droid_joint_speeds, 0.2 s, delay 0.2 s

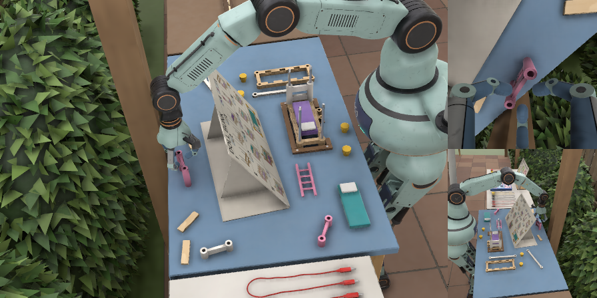R joints -7 61 61 -1 52 -6, 639 75 79, 1 0 -100, 97 23 1, 34, tips 0 -25 132, 22 13 133, -22 13 132. Torso joints 308. Base. Camera 490 1123 1164, 1 -70 -71, -99 8 -10

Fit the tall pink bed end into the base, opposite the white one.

[0.00, 0.05, -0.02, 0.00, -0.04, 0.00, 0.76, 0.000, 0.000, 0.000, 0.000, 0.000, 0.000, 0.000, 0.000, 0.000, 0.000, 0.000, 0.000, 0.00]
